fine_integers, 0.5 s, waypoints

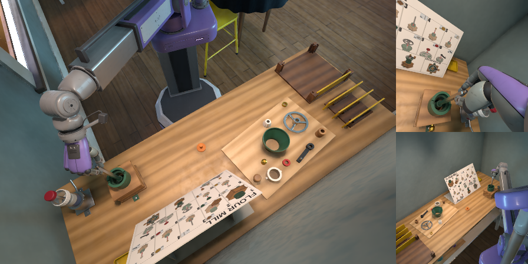R 732 -363 241, 0 0 -100, 97 -23 0, 0, tips 16 39 122, 17 61 122, 7 32 70, -7 28 64, -17 31 56. Base. Camera 980 -56 843, -42 4 -91, 25 97 -8
73228,-36277,24087,-24629,-19455,35,0,1611,3931,12196,1697,6091,12199,691,3236,7012,-746,2835,6357,-1680,3098,5621,0,0,0

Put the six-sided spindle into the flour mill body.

73617,-36117,22970,-24639,-19462,24,28,1903,5433,11595,1886,4533,11707,687,3226,7024,-774,2835,6284,-1610,3105,5671,-5,0,1
